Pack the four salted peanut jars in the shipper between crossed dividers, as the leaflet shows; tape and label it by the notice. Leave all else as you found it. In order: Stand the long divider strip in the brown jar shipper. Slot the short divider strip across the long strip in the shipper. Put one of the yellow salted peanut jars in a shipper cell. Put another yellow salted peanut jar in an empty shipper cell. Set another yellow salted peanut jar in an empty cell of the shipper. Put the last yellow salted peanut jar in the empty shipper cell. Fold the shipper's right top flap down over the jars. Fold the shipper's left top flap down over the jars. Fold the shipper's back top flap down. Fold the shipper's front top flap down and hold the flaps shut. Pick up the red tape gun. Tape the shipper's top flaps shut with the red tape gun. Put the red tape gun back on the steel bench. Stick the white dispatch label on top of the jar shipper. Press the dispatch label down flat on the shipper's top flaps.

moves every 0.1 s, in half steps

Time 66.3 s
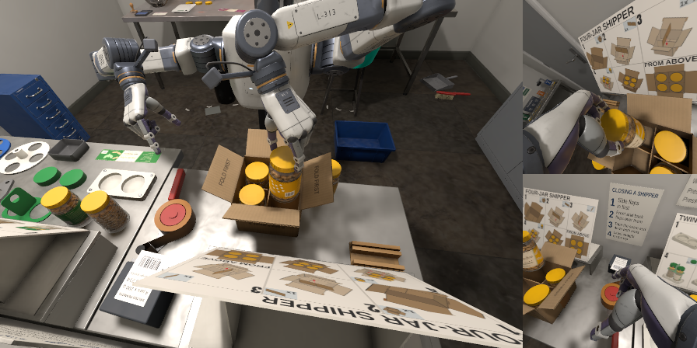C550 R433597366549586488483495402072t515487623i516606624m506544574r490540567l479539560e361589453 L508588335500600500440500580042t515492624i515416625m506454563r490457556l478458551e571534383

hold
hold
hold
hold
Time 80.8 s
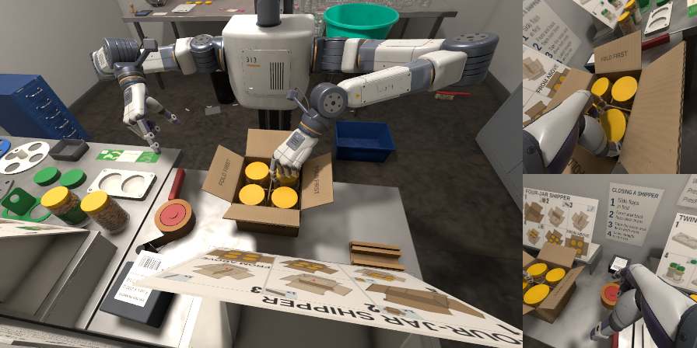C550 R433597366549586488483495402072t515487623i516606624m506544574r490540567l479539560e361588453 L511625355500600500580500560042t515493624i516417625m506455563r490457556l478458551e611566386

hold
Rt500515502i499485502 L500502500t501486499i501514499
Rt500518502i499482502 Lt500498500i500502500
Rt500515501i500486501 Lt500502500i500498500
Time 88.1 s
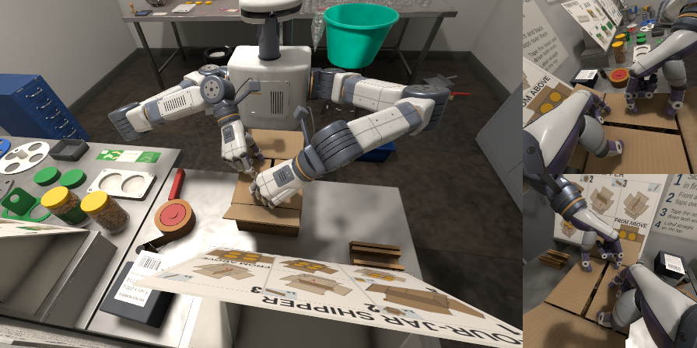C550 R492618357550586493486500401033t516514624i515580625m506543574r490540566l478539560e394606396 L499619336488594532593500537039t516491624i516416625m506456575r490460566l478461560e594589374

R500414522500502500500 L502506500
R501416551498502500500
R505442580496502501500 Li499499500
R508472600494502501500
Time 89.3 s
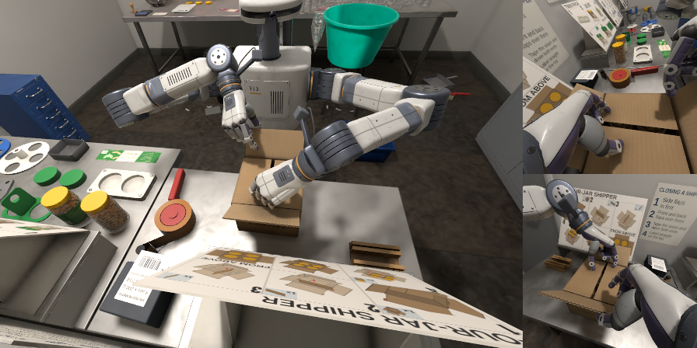C550 R491607370547586482480490402035t515512624i515579625m506543574r490540566l478539560e395595397 L499619336487594532593500537039t515490625i515416625m506456575r490460566l478461560e594589374

R483480416476514502500
R483504416470518503500t500505500 Li500499500
R485536430469520506500
R489558449469520506500t499506500 Lt499500500i500498500
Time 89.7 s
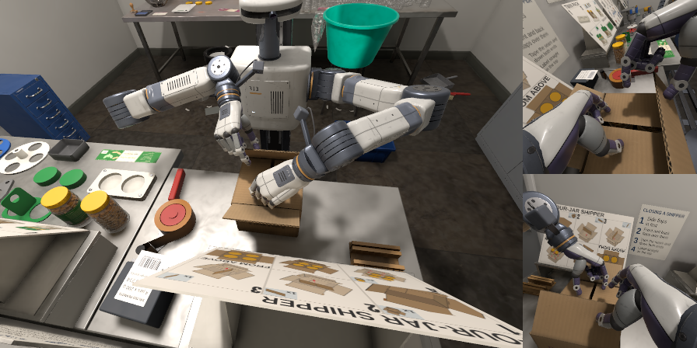C550 R488606353542582461470472409035t516511625i515579625m506543574r490540566l478539560e395597397 L499619336487594532593500537039t515490625i515416625m506456575r490460566l478461560e594589374

R495560483472516503500
R500550512476512502500t499506500
R504534534482510503500t498505499 Lt499501499
R505520540490506502500e517486491
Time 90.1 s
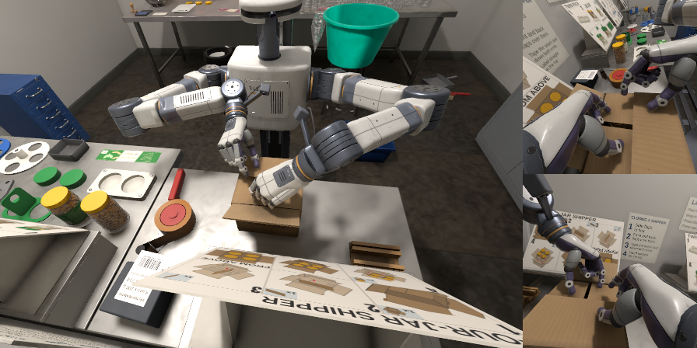C550 R487615353536575444462456418025t518521624i515579625m506543574r490540566l478539560e397602394 L499619336487594532593500537039t515490624i515416625m506456575r490460566l478461560e594589374

R505510530496504501500t496496500e509472496
R503506514t496492501e506474501
R501506504500500502500t496490501e502486502
R500506502t496488501
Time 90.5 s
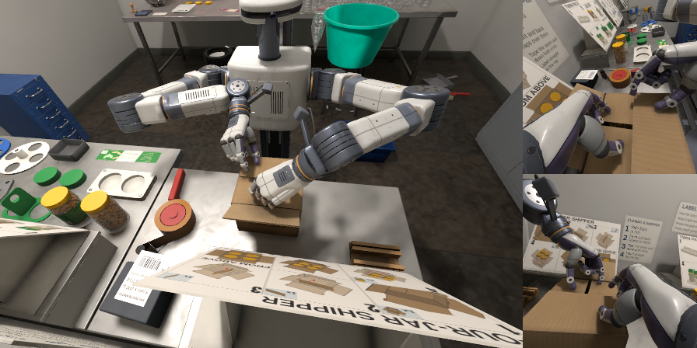C550 R488616357534573441461454420023t517523623i515579625m506543574r490540566l478539560e399597394 L499619336487594532593500537039t515490624i515416625m506456575r490460566l478461560e594589374

Rt495486501
Rt495485501
Rt495485501 Lt498501501
Rt495485500 L502496498t498505501i500494500
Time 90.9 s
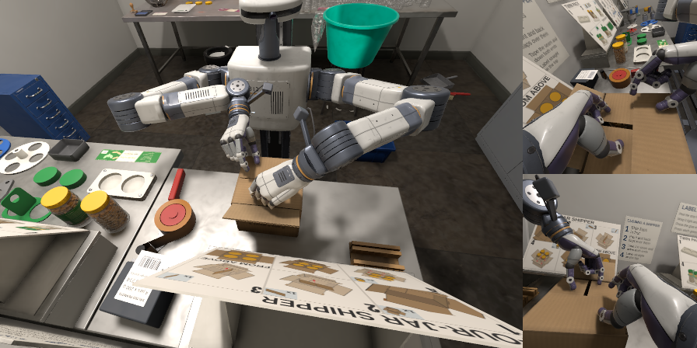C550 R488615357534573441461454420026t516520624i515579625m506543574r490540566l478539560e399597394 L499619336487594532593500537039t515491624i515416625m506456575r490460566l478461560e594589374

Rt495484500 L502466498t498506501i500493500
Rt495484500 L503432495500498500500t499501500i500501500e491468508
Rt495483500 L508414490503488504500t501497500i500505500e494460511
L511422484505480507500t501496500e500468512
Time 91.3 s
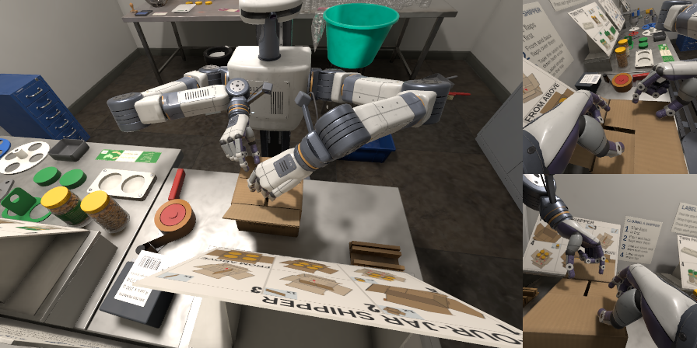C550 R487615357534573441461454420028t516518624i515579625m506543574r490540566l478539560e399597394 L499608335486594532592500540043t514493625i515414625m506456575r490460566l478461560e592584375

Rt495482499 L516454475508472511500e515486514
Rt494482499 L517484469508466513500
Rt494481499 L519498468510464512500
L519500470510464512500
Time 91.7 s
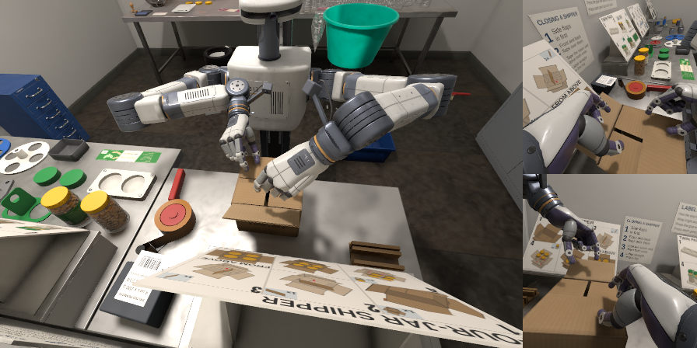C550 R487615357534573441461454420030t516517624i515579625m506543574r490540566l478539560e398597394 L502602330471590533580504559041t515491625i515415625m506456575r490460566l478461560e596583378

Rt494481499 L519498470508464513500
Rt494481499 L517500470508464513500
Rt494481499 L517500469508464513500
L517500470509464515500e524494518
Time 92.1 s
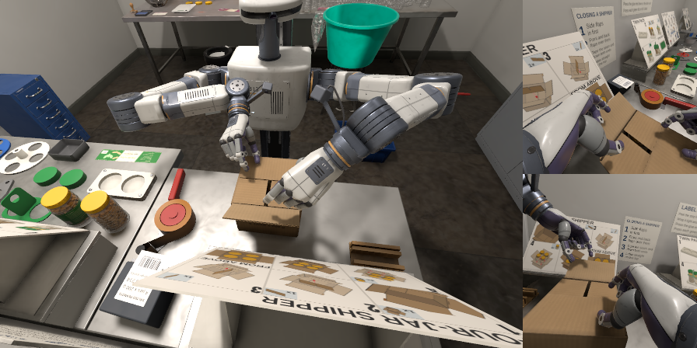C550 R487615357534573441461454421031t515516624i515579625m506543574r490540566l478539560e398597394 L505602324455585529562506578041t515491625i515415625m506456575r490460566l478461560e602584381

L517498470509464515500
Rt494482499 L517498472510464512500
Rt494483499 L517500470510464512500
L517500470508464513500
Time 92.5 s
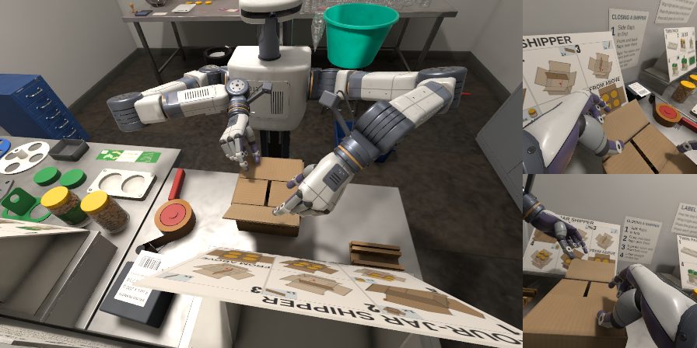C550 R487615357534573441461454421031t515515624i515579625m506543574r490540566l478539560e398597394 L507601317441578521540505592041t515491625i515415625m506456575r490460566l478461560e606583384

Rt494484499 L517500472508462513500
L514508475508466511500
Rt495485498 L511536482508476509500
L509560494505484505500e514504510
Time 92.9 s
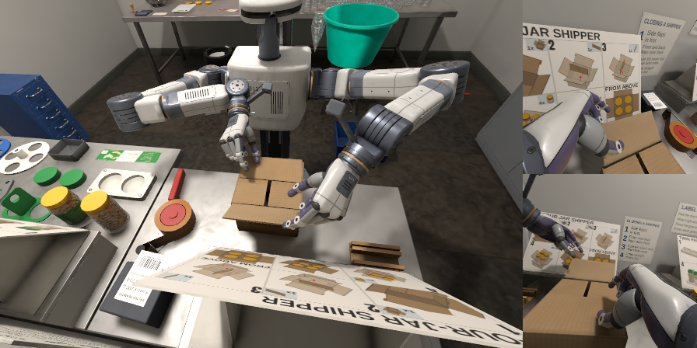C550 R487615357534573441461454420031t516515623i515579625m506543574r490540566l478539560e399597394 L510603312431572511518502598041t515491625i515415625m506456575r490460566l478461560e608581387

Rt494486499 L507566517e521506516
Rt495488499 L505544540e527502524
Rt495489499 L508502557e530494533
Rt495490499 L511466569e532484543
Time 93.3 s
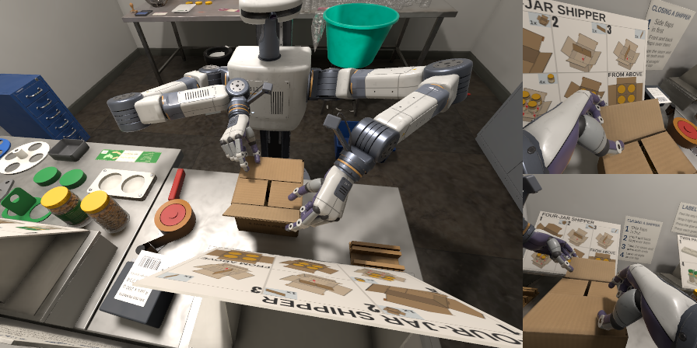C550 R488615356534573441461454420032t515515622i515579625m506543574r490540566l478539560e399597394 L511612318430571509514501599042t515491625i515413625m506456575r490460566l478461560e613582391

L513460581500500500500i500503500
L512474587
L512498587i500504500
L511522581
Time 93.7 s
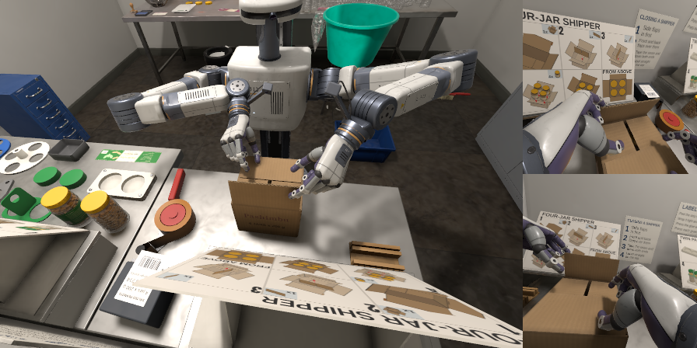C550 R488615357534573441461454420032t516515622i515579625m506543574r490540566l478539560e399597394 L514606335430571508514502599042t515491625i515413625m506456575r490460566l478461560e621581401

Rt495491500 L509546561i500505500e530518531
L505560538i500506500
L501562518
R497500505 L499554504i500505500
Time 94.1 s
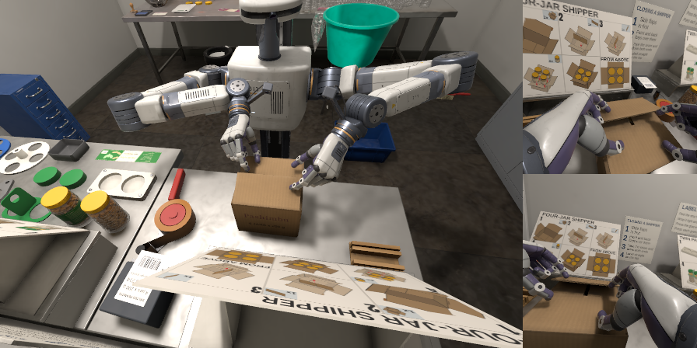C550 R488615357534573441461454420032t515515621i515579625m506543574r490540566l478539560e399597394 L515616345430571508514502599040t515491625i515417625m506456575r490460566l478461560e625585406

R486482511t495492500 L500532498
R473462519 Li499501501
R467448522t499500501 L498510498
R471452518t503505503 Lt497499499i499500500
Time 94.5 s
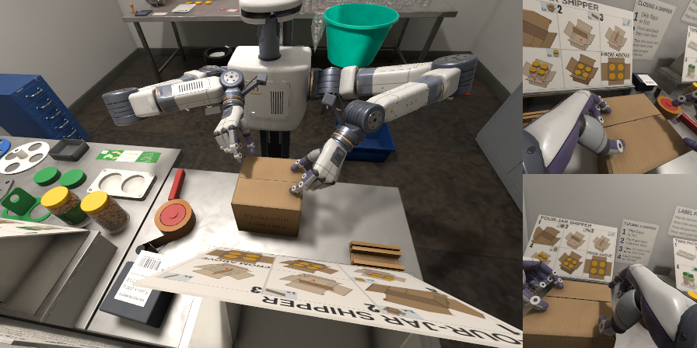C550 R483609360534573441461454420039t511508622i515579625m506543574r490540566l478539560e394594398 L515619345429570509514502599038t517491625i515418626m506456575r490460566l478461560e626586405

R481472509t504506502 Lt496500499i499499500
R492490501t503505501
R498498498 Lt495500500i499498500
hold
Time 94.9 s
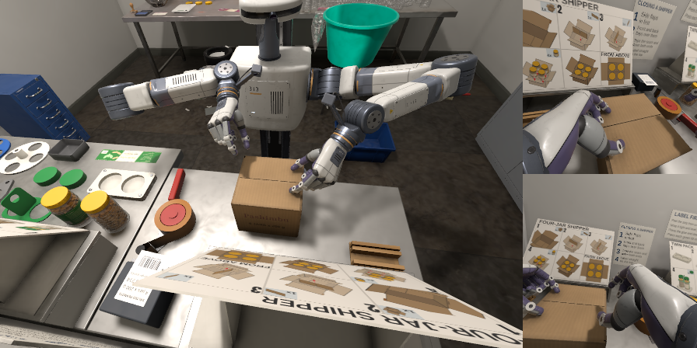C550 R481605361534574441462454420033t514513624i515579625m506543574r490540566l478539560e392592401 L515619345430570509514502599039t517491624i515418626m506456575r490460566l478461560e626586405

hold
Lt494500500i499497500
hold
Lt494500500
R501502496 Lt493500500i499496499
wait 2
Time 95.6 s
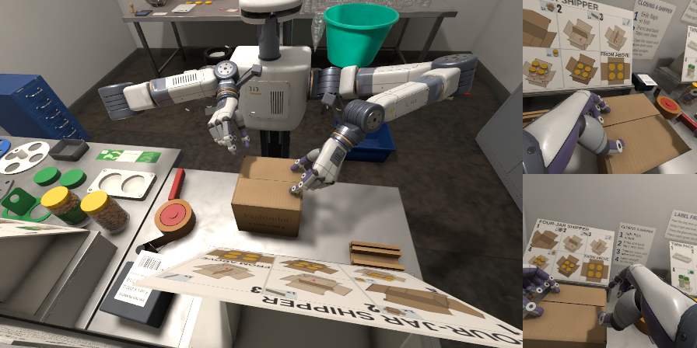C550 R481605361534573441462454420032t515514624i515579625m506543574r490540566l478539560e392592401 L515619345429570509514501599039t516490625i515416625m506456575r490460566l478461560e626586405

hold
Lt493501499i500497500
Rt500496501i501505501m500500507r500500502l501500500
Rt500488501i502512501m499507527r500500519l501498508
Rt500480500i504520500m498533545r498513543l500504531 Lt492501499
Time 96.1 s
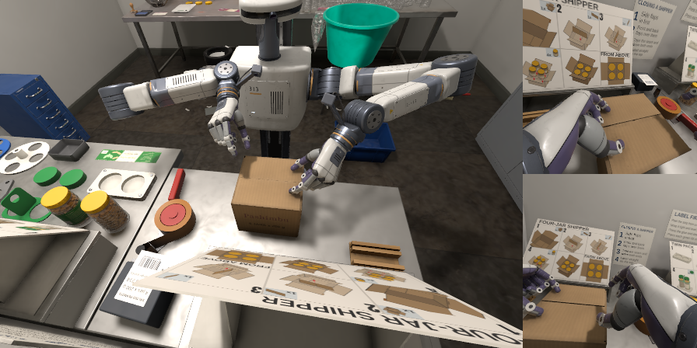C550 R481605361534574441462454420041t515509625i516585626m506544586r490538572l479538562e392592401 L515619345429570509514501599040t516491624i515415625m506456575r490460566l478461560e626586405

Rt501479498i505519498m498556540r496551551l496531547 Lt492501500
Ri504512498m499548521r497564533l491561533
Ri502505499m500530504r500543510l494557509 Li499499500
Rm500513500r502518499l499532494 L499512496t492501499
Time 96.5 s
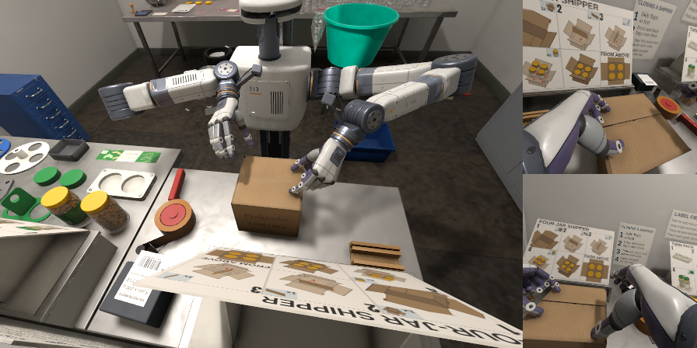C550 R481605361534573441462454420096t515489623i521605625m504600626r487598623l472593608e392592401 L515619345429570509514501599040t516490624i515415625m506456575r490460566l478461560e626586405

Rr501509498l501510495
R496502499t500508502i500496501m500496500r500498499l501495502 Lt492501499
R469508496t500517501i500488500m501488499r500490499 Lt491501500
R438514493i500490500r500488500
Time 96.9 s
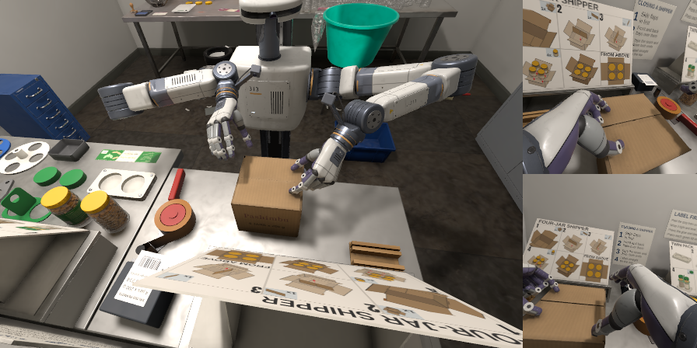C550 R479606361534574441462454420087t516497625i521597627m504600626r488598622l472596606e390593402 L515619345429570509514502599040t516491624i515415625m506456575r490460566l478461560e625586405

R409520490t499510500i500493499m500489500r500488500l500491503 Li499500501
R394524489t499512500i500491500m500488501r500488500l500489502
R388524486t500512500i500489500m500488500r500488500 Lt491501499
R388524488t500504500i500490500m500488500r500495500l500495500 Lt496498500i500503500m500500499
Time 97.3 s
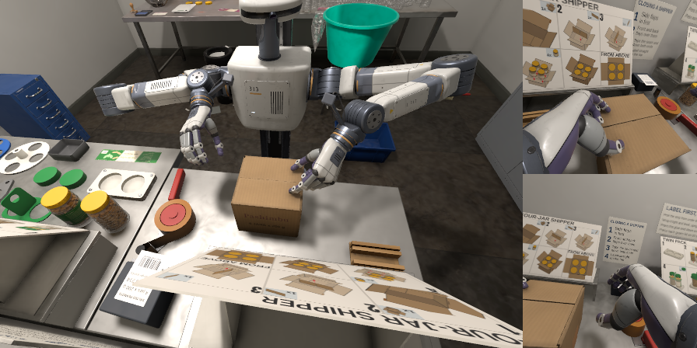C550 R459610359534574442462454420056t515513625i521584626m504584626r488582621l473584609e371603423 L515619345429570509514501599040t516491625i515416626m506456575r490460566l478461560e626586405

R388526490t500502500i500496500m500495500r500495500l500495500 Lt499490499i501510499m500500497r500500498l500500498
R391526491m500500499 Lt500482498i501518498r500500497l501500497
R395526491504506499500t501512498i500494499m500498499l500498500 Lt500480498i501518498m500500497r500500497
R403526491510514498500t500502500i500498500m500498500 Lt498491499i500506499m500500497r500500497l501499497
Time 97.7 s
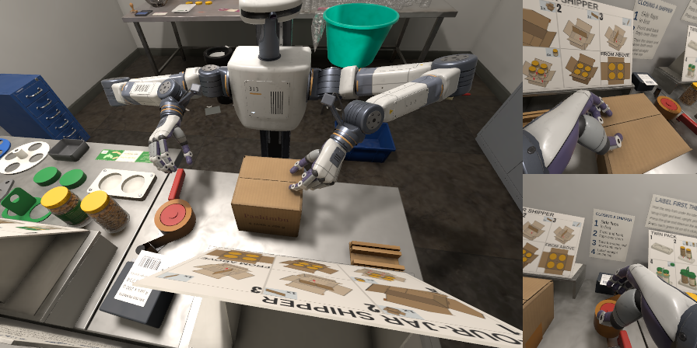C550 R436615357533574442461455420046t515517624i521578626m504579625r488577622l472579609e361610449 L515619345430570509514502599019t518477623i516430625m506456571r490460564l479461557e626586405

R438524493516524497500t501512498i500492499m500494500 Lt497503500i499497500m500500497r500500497
R471522497520530498500t500496500i500501500m500499500e503488473 Lt497508501i499493501m500500497r500500497l500500498
R493520497522534498500 Lt497510501i499491501m500500497r500500497l500500498
R495518497522534498500t499493501 Lt497511501i499490501r500499498
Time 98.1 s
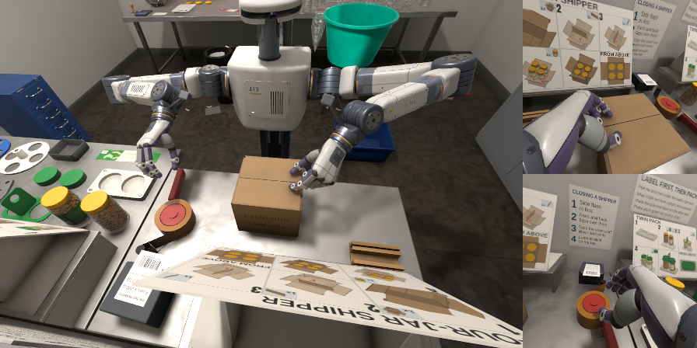C550 R427620356524580446445465424042t515519624i521576625m504576625r488577622l472579609e362609448 L515619345430570509514502599020t518477623i516429625m506456567r490460560l479460554e626586405

R497518496522534498500i500501500 Lt497510501i499491501
R498518498522534500500 Li499492501m500500502r500499501l500500501
R498518498522534500500 Lt497507501m500500503r500500503l500500502
R495518497522532498500 Li499494500m500500503l500501503
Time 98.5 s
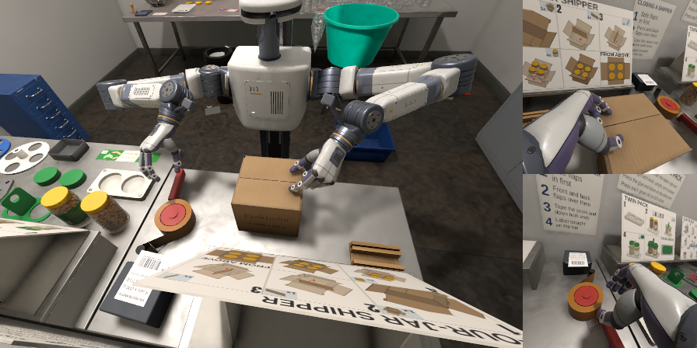C550 R426623357515587453430476433045t515516624i521577625m504577625r488577622l472579609e366606434 L515619345430570509514502599028t518483624i516423625m506456568r491459560l479460554e626586405

R495518497522532498500 Lt497506500m500500503r499500503
R495518497524534498500e529474446 Li499495500l500501502
R497518496524534498500e528460454 Lm500500502r500500502
R495518497522532498500e528454464
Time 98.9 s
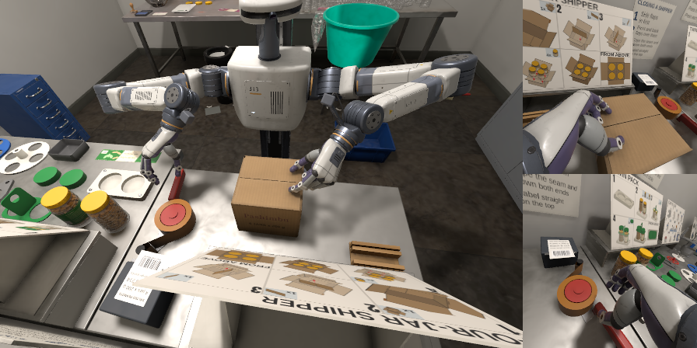C550 R424627357506594467414488451045t515516624i521577625m504577625r488577622l472579609e371601423 L515619345430570509514502599032t519485624i516421625m506456571r490459564l478461558e626586405

R495518497522532498500e529454468 Li499496500m500500501l501500501
R495518495522532498500e529454470
R493518495522534498500e531454472 Lm500500501
R493520497522534498500e532452476 Lr500500501
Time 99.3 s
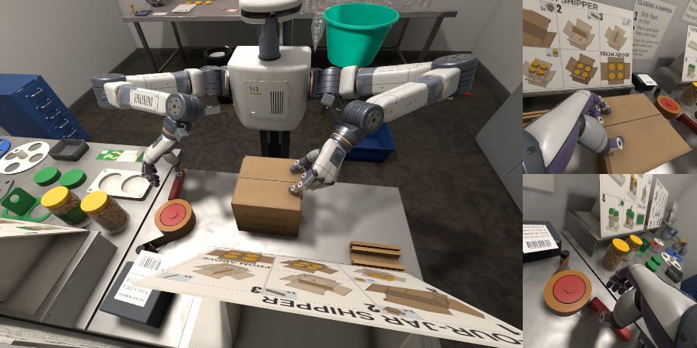C550 R423631357502598479405495468045t515516624i521577625m504577625r488577622l472579609e377591417 L515619345430570509514502599032t519485624i516420625m506457572r490459564l479461558e626586405

R493520497522532498500e533454478
R493518495522532498500e533458480
R493516497520530498500e533464480
R495514497516524499500e528470485
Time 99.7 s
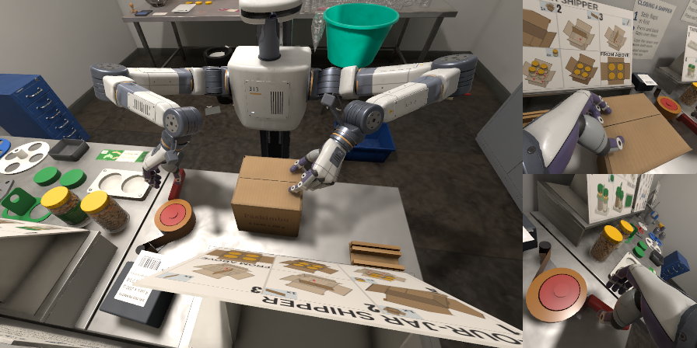C550 R422635357500600495400500493045t515516624i521577625m504577625r488577622l472579609e384583413 L515619345430570509514502599032t519485624i516420625m506457573r490459565l479461559e626586405

R497510496510516500500e519476491
Re511484496
R498502498502502500500
hold
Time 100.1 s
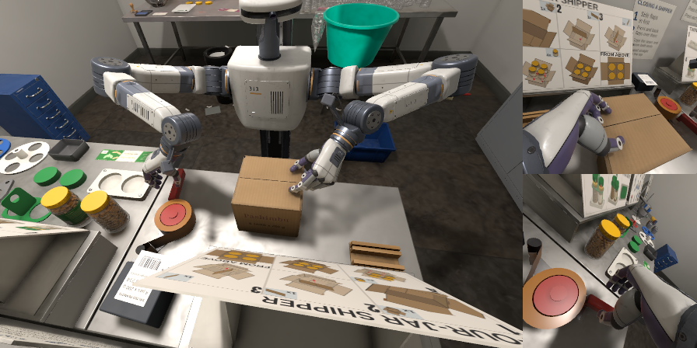C550 R421636357500600500400500500045t515516624i521577625m504577625r488577622l472579609e386579412 L515619345430570509514502599032t519486624i516420625m506457573r490459565l479461559e626586405

hold
R502500500
hold
L499508496
R498502498 L497508496 B500501500
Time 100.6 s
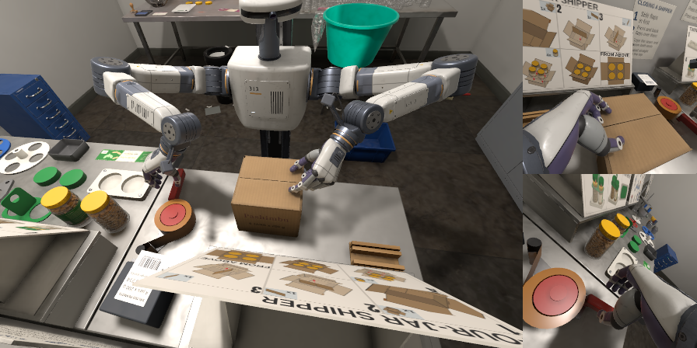C550 R421636357500600500400500500045t515516624i521577625m504577625r488577622l472579609e386579412 L515619345430570509514502599032t519486624i516420625m506457573r490459565l479461559e626586405

R496502499 L495508497 B500502500
R492502499 L493508497 B500503500
R490500500 L491508498 B500504500
R488500500 L489508498 B500506500
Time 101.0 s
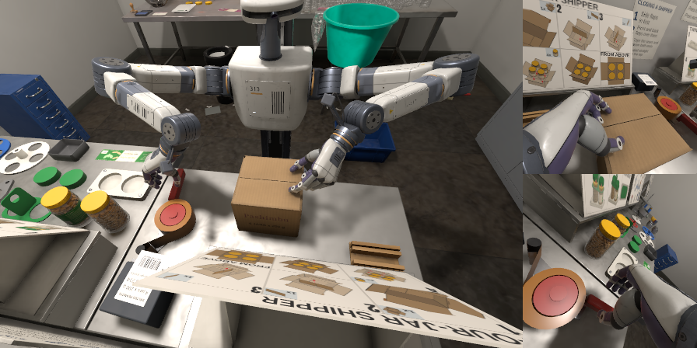C550 R421636357500600500400500500045t515516624i521577625m504577625r488577622l472579609e387580413 L515619345430570509514502599033t519486624i516420625m506457573r490459565l479461559e626585404

R488500500 L486508499 B500507500
R486500503 L486508499 B500507500
R484502503 L484508499 B500508500
R480502502 L480508500 B500509500
